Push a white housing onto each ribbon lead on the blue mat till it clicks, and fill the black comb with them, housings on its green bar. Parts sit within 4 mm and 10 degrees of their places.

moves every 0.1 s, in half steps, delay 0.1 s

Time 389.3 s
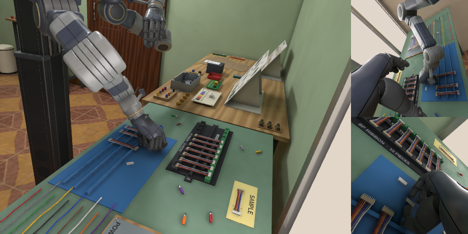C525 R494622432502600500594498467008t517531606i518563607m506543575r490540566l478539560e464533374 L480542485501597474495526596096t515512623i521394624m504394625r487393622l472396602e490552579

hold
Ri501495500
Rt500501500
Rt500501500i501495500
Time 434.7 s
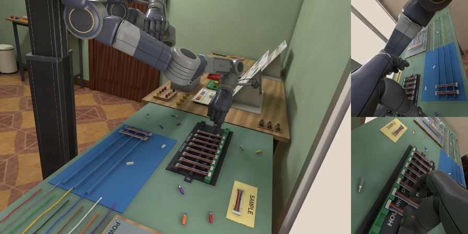C525 R556606461499600499464498407010t518529607i517565608m506543574r490540566l479539559e510546437 L480542485501597474494526596096t515512623i521394624m504394625r487393622l472396602e494547583

L507498515500494500500 B494498485
L510498518500494500500 B493498483
L513500520501492499500 B493497481
L515500525501492499500 B492497480
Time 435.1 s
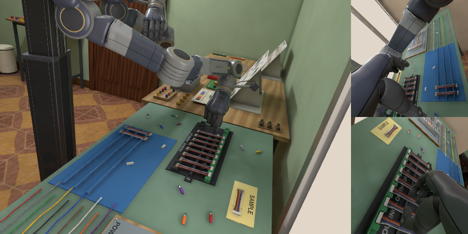C525 R552606453499600499460499408010t518529607i517565608m506543574r490540566l479539559e505546432 L479542485501597474495526596096t515512623i521394624m504394625r487393622l472396602e493548582

L515500524500492500500 B492497479
L515500524500492500500 B492497479
L513498524500492500500 B492497480
L513498521500492500500 B492498481
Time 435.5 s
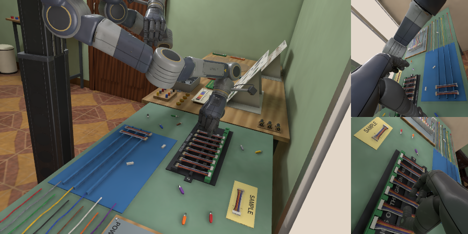C525 R545606443499600499454499411010t518529607i517565608m506543574r490540566l479539559e497546425 L480542485501597474495526596096t515512623i521394624m504394625r487393622l472396602e491551580

L511500518500494500500 B494498483
L508500515500494500500 B495498486
L508500512 B496499490
L505500507501498498500 B497499493
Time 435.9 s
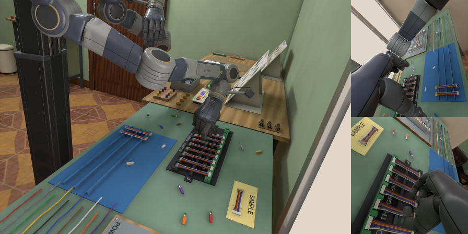C525 R540606436499600499449499414010t518529607i517565608m506543574r490540566l479539559e490546419 L479542485501597474495526596096t515512623i521394624m504394625r487393622l472396602e489553578

hold
hold
hold
R504500498500484500500t500502499i500498499
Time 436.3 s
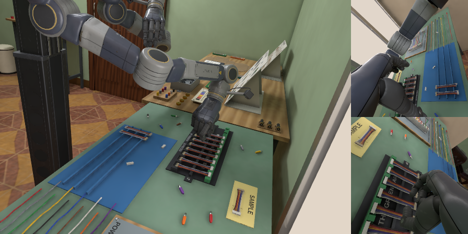C525 R539606435499600499449499414010t518529607i517565608m506543574r490540566l479539559e489546419 L479542485501597474495526597096t515512623i521394624m504394625r487393622l472396602e489553578

R511500496500464500500t500506497i501494497m500500498r500500499l500500499
R518502491500444500500t500503499i500497499m500501500r499500500l501500500
R523504491500430500500t501507498i501494498m500500498r500500498l501500498
R527506489500420500500t500499501i500500501m500500501r500500501l500500501e490488453
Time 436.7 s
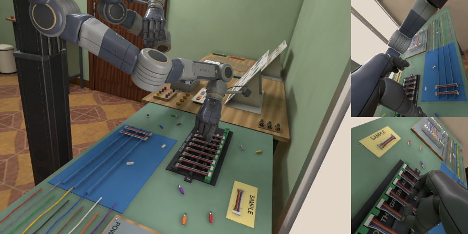C525 R543607434499600499479498402005t518533605i518561606m506544573r490540565l479539559e489546415 L479542485501597474495526597096t515512623i521394624m504394625r487393622l472396602e489553578

R529504487501414498500i500502501e486486442
R526504488501414498500e478488435
R526504488501414498500t500498501e473486433
R524504486500414500500e468484432
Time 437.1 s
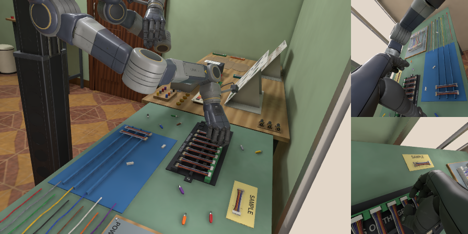C525 R549608431500600499542499409006t518532606i518562607m506543574r490540566l478539560e485543403 L480542485501597474495526597096t515512623i521394624m504394625r487393622l472396602e489553578

R521504487500414500500e463484432
R520504485501412498500e458486434
R518504484501412498500e456488440
R514504486501414498500e458484447
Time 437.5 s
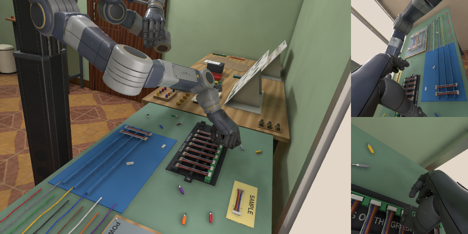C525 R555609428501600499589499455007t518531606i518563607m506543574r490540566l478539560e477539388 L479542485501597474495526597096t515512623i521394624m504394625r487393622l472396602e489553578

R512504486501416498500e465480458
R507502485501428498500e477472471
R503500487501442498500e488474483
R500500487501448498500
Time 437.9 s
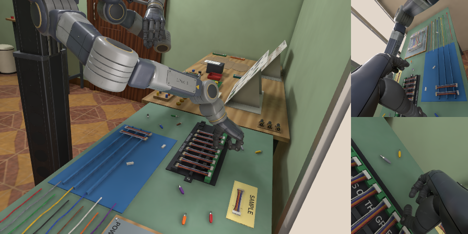C525 R557611425501600500599499517007t518531606i518563607m506543574r490540566l478539560e469533378 L479542485501597474495526597096t515512623i521394624m504394625r487393622l472396602e489553578

R496502489500448500500
R493502489500448500500
R489502491500446500500
R483502489500442500500
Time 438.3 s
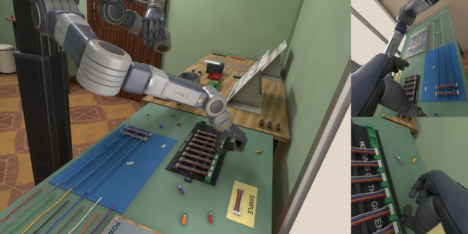C525 R556611423501600500587499549007t518531606i518563607m506543574r490540566l478539560e467536377 L479542485501597474495526597096t515512623i521394624m504394625r487393622l472396602e489553578

R475502487501430498500e490566518
R462504484501420498500
R443506484500416500500
R427504481498416499500
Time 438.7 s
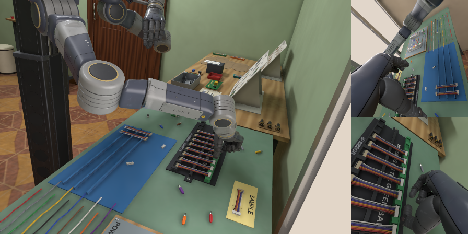C525 R549612420501600502550498587007t518531606i518563607m506543574r490540566l478539560e464548379 L479542485501597474495526597096t515512623i521394624m504394625r487393622l472396602e489553578

R412506481500420500500
R399506481500430500500e483498483
R395504483497442500500e463496472
R395504483497452500500e455502470
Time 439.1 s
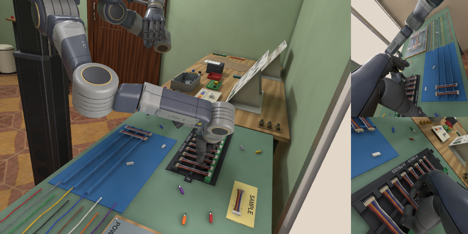C525 R527614415501600502492498600007t518531606i518563607m506543574r490540566l478539560e459550376 L479542485501597474495526597096t515512623i521394624m504394625r487393622l472396602e489553578

R393506484499460502500e446506471
R394508487499468502500e439504470
R394508487499474502500e432504472
R395506486499480502500e430506475
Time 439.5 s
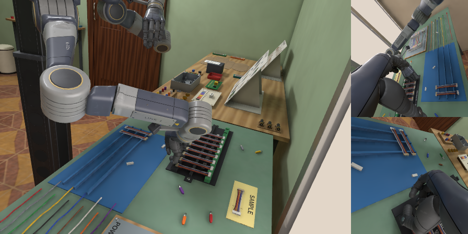C525 R507615413500600503469498595007t518531606i518563607m506543574r490540566l478539560e449551371 L479542485501597474495526597096t515512623i521394624m504394625r487393622l472396602e489553578

R399506487499484502500e424504479
R408506489499488502500e430502484
R430502494499492502500
R451502496
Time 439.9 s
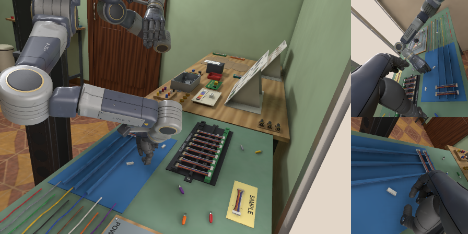C525 R487616410500600502459498591007t518531606i518563607m506543574r490540566l478539560e432552366 L479542484501597474495526597096t515512623i521394624m504394625r487393622l472396602e489553578

hold
R493500499
hold
hold
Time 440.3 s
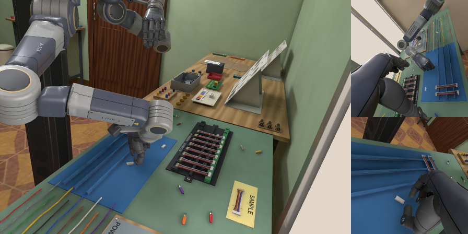C525 R483616409499600502458498591007t518531606i518563607m506543574r490540566l478539560e426552365 L479542485501597474495526597096t515512623i521394624m504394625r487393622l472396602e489553578

R486508498500502500500
R474518497500504500500
R480520499
R492518501
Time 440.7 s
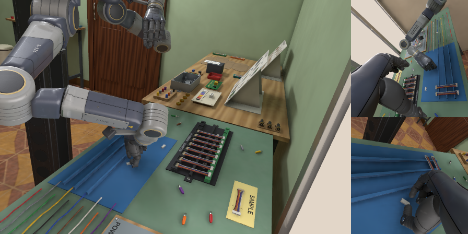C525 R479620409499600502460498592007t518531606i518563607m506543574r490540566l478539560e422554366 L479542485501597474495526597096t515512623i521394624m504394625r487393622l472396602e489553578

R497514500
R500510500
hold
Ri499500501
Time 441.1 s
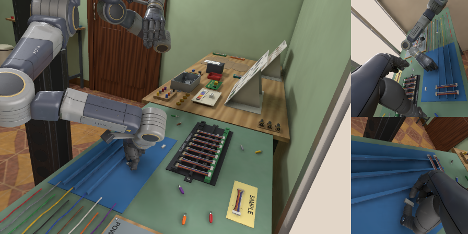C525 R479621409499600503460497592006t518531606i518562607m506543574r490540566l478539560e423555366 L479542485501597474495526597096t515512623i521394624m504394625r487393622l472396602e489553578

Ri499501502
hold
Rt500504500i500497501
Rt500505500i501495500
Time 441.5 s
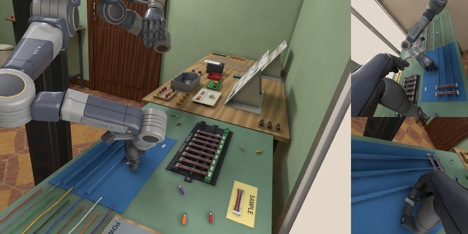C525 R479622409499600503460497592006t518532606i518562608m506543574r490540566l478539560e423555366 L480542485501597474495526597096t515512623i521394624m504394625r487393622l472396602e489553578

R496500502i501495500
Ri501495500
Rt500501500i501495500
Rt500501500i501495500
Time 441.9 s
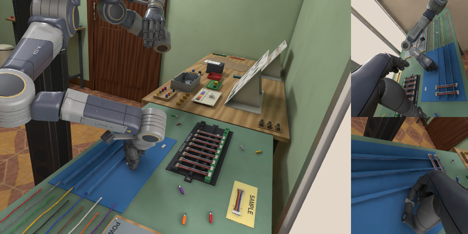C525 R479622409499600502460498592000t518536606i519556608m506543574r490540566l478539560e423555366 L479542485501597474495526597096t515512623i521394624m504394625r487393622l472396602e489553578

Rt500498499i500499499
Rt500500498i500499498m500500498r500500498l501500498
R500500500t500502499i500498499m500500497r500500497
Rm500500497r500500497l501500497
